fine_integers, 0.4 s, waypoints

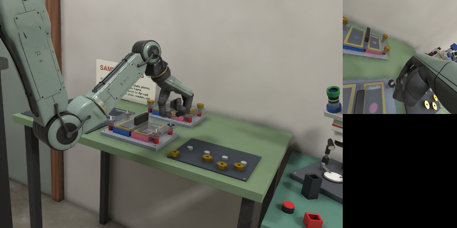R 528 -249 73, 1 -1 -100, 70 -71 2, 8, tips 22 36 129, 24 72 131, 8 54 79, -13 51 70. Camera -491 -542 431, 91 27 -31, 31 -95 8
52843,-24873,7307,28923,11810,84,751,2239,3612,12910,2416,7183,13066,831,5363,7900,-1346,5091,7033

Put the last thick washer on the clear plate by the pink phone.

53278,-24133,6345,28807,11910,-74,0,2234,3817,12807,2415,6886,12970,833,5283,7921,-1344,5066,7093
